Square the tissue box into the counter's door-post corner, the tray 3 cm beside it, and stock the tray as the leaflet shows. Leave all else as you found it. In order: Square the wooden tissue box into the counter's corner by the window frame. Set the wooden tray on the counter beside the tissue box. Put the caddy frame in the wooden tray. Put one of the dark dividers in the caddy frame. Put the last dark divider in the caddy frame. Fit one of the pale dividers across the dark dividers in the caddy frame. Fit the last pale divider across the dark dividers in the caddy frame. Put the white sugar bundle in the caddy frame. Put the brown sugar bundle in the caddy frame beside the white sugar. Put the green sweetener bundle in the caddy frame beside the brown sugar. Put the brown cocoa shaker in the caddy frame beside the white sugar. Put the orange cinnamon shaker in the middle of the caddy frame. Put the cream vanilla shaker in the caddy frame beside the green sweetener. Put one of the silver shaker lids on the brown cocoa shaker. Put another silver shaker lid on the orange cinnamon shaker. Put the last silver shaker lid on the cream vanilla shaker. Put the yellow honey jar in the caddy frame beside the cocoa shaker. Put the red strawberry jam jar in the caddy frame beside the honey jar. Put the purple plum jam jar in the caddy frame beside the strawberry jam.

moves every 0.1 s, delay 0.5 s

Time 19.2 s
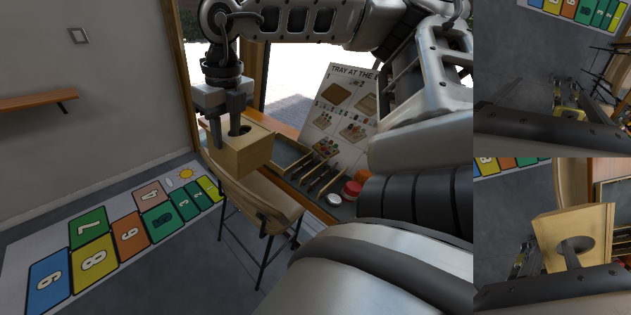C540 R491558328500600500576500565036e563506329 L381505257500600500576500565110e402480194 E459540

hold
hold
B502500500
B508500499
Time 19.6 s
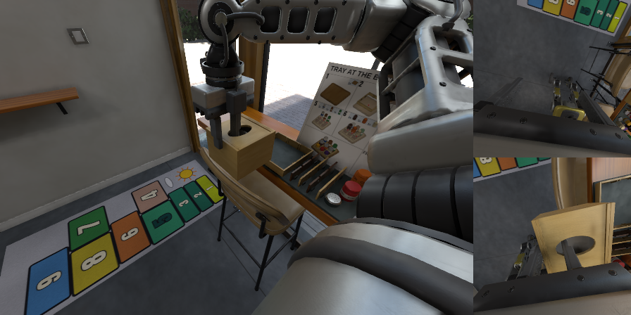C540 R491558328500600500576500565036e563506329 L381505257500600500576500565110e402480195 E459540

B518500498
B530500497
B540500496
B549500495
B556500495
B561499494
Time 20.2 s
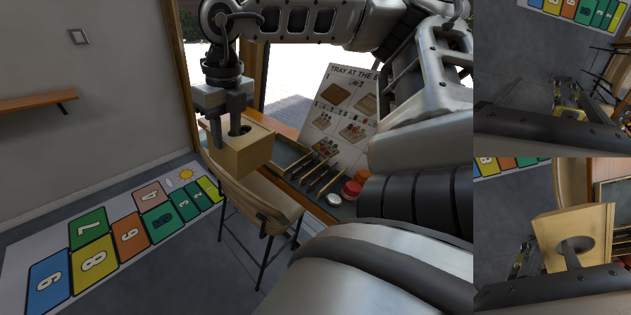C540 R491558328500600500576500565036e563506329 L381505257500600500576500565110e401480195 E459540

B564499494
B566500493
B567500493
B565500493
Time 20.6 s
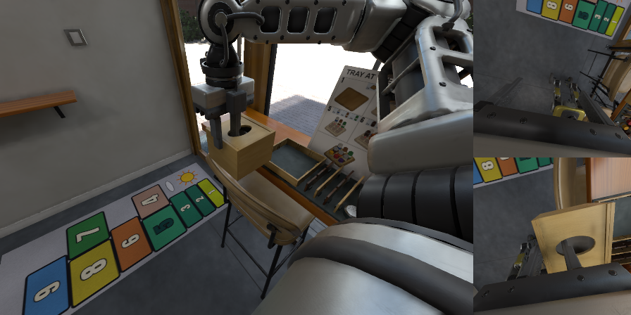C540 R491558328500600500576500565036e561506331 L381505257500600500576500565110e400480197 E459540

B561499494
B556500495
B549500496
B540500496
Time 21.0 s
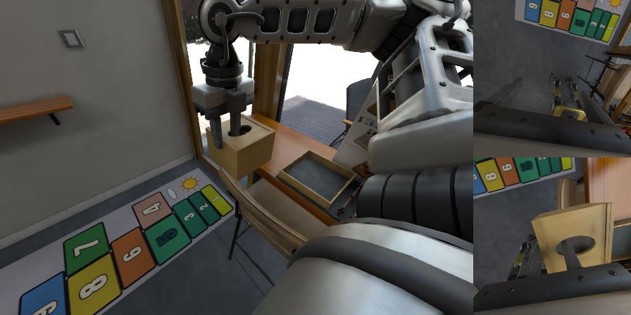C540 R491558328500600500576500565036e563506329 L381505257500600500576500565110e402480194 E459540

B530500497
B520500498
B509500499
hold
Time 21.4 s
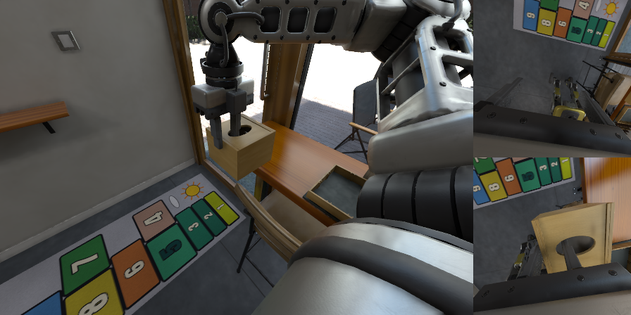C540 R491558328500600500576500565036e563506329 L381505257500600500576500565110e402480194 E459540

hold
hold
hold
hold
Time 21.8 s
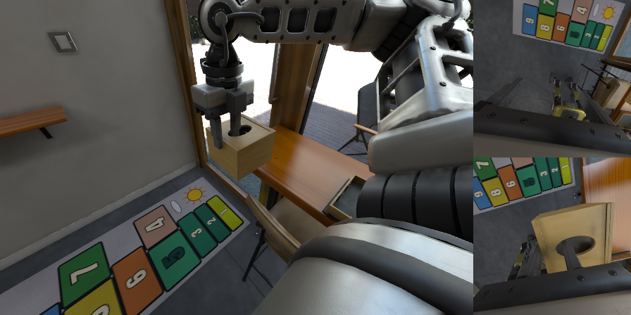C540 R491558328500600500576500565036e563506329 L381505257500600500576500565110e402480194 E459540

hold
hold
E503500
E514500
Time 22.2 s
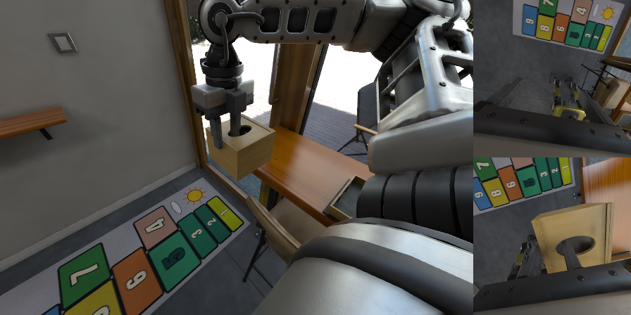C540 R491558328500600500576500565036e563506329 L381505257500600500576500565110e402480195 E459540

E526500
E528500
hold
hold
hold
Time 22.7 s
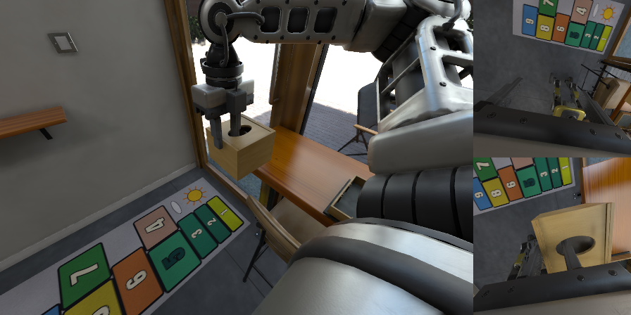C540 R492558328500600500576500565036e563506329 L381505257500600500576500565110e402480195 E459540

hold
hold
hold
hold
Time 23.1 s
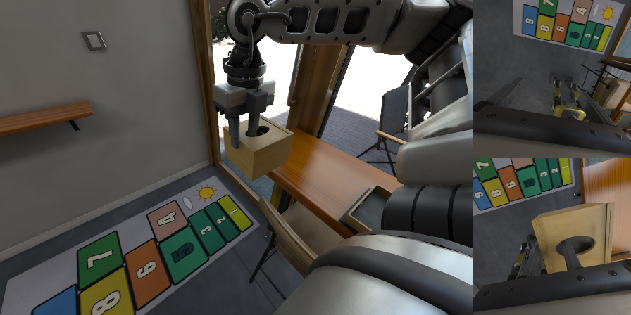C540 R502558328500600500582500557036e573506322 L385505268500600500582500557110e399480204 E465540

R506501508
R513503517
R522506529
R529508537500499500500
R532509542
R533509543501499499500
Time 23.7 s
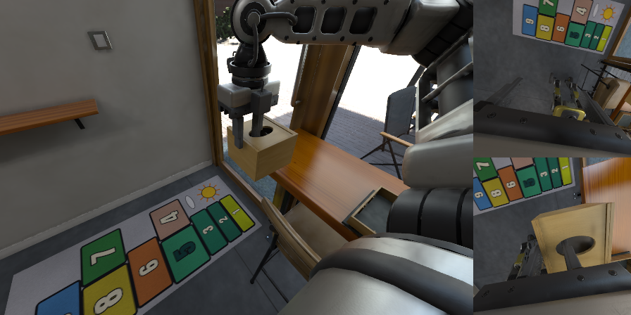C540 R503558328500600500583500556036e574506321 L386505270500600500583500556110e399480205 E466540

R532509543501499499500e509508496
R532509543
R533508544
R533509544500499499500
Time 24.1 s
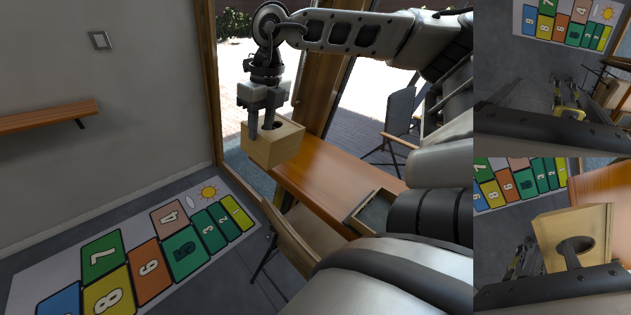C540 R513561342500600499582501557036e581512320 L386505270500600500583500556110e399480205 E466540

R532509544
R532509543501499500500
R532510543
R532512542501499499500
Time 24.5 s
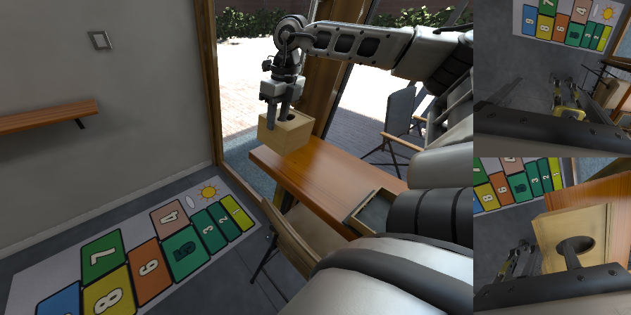C540 R525565358500600500582500558036e585517318 L386505270500600500583500556110e399480205 E466540

R531516539501499499500
R529519533
R522518523502499500500
R514514514
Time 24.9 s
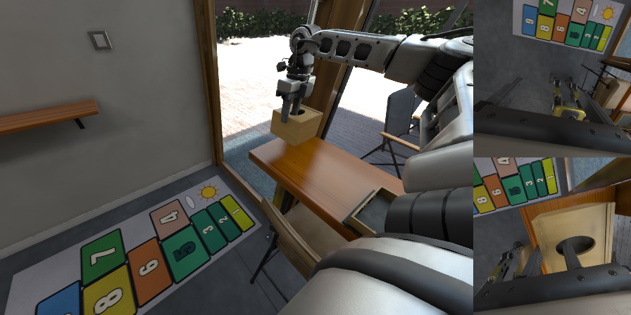C540 R542570379499600499581501559036e583519320 L386505270500600500583500556110e399480205 E466540

R507508507
R503503504
R501500502
hold
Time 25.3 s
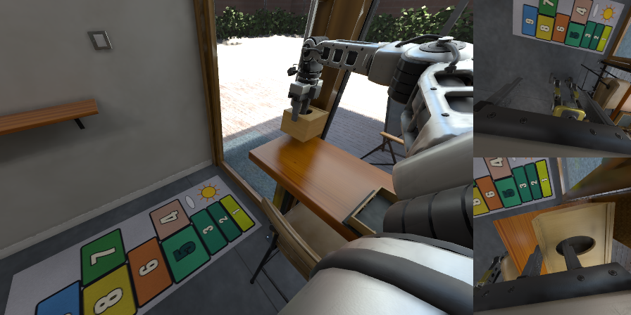C540 R555578394500600499580501560036e576521325 L386505270500600500583500556110e399480205 E466540

hold
hold
hold
R500506500
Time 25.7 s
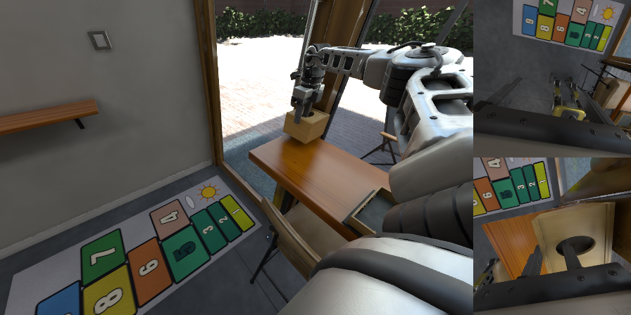C540 R558582397500600500580500560036e574523326 L386505270500600500583500556110e399480205 E466540

R500512501500501499500
R501513501
R500510501
R500506500
R500504500500500501514
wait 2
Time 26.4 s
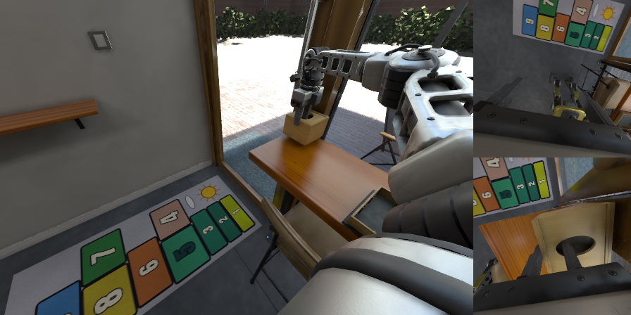C540 R558584397500600500580500560036e573525327 L386505270500600500583500556110e399480205 E466540

hold
hold
hold
hold
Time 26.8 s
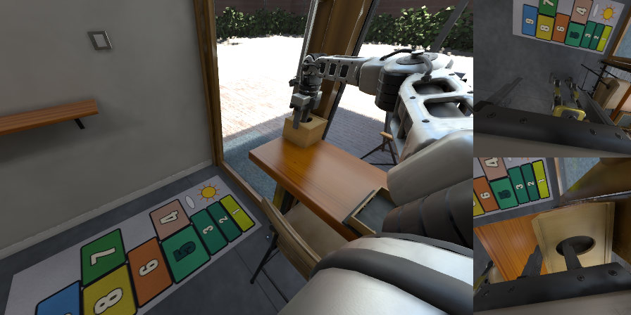C540 R558588397500600500580500560042e573526327 L386505270500600500583500556110e399480205 E466540

R500490500
R500480499
R497471495
R492467490500499500500
R482474477500497499500
R473485465500495499480
